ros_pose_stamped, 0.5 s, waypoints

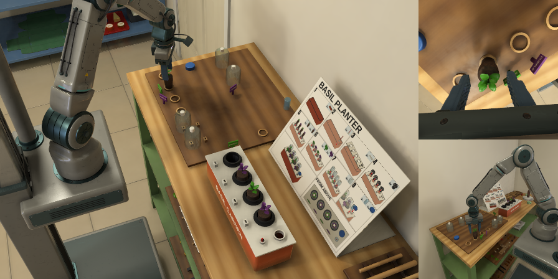R 427 296 89, 0 0 -100, -49 -87 0, 53. Base. Camera 113 -1039 1174, 23 65 -73, 94 -35 -1
pose: {position: {x: 0.4272, y: 0.2964, z: 0.0887}, orientation: {x: -0.967, y: 0.254, z: 0.000, w: 0.000}}
gripper: {position: 0.0528}
base: {forward: 0.0000, left: 0.0000, turn_left: 0.000}

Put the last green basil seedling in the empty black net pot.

pose: {position: {x: 0.4271, y: 0.2962, z: 0.0711}, orientation: {x: -0.967, y: 0.254, z: -0.001, w: 0.001}}
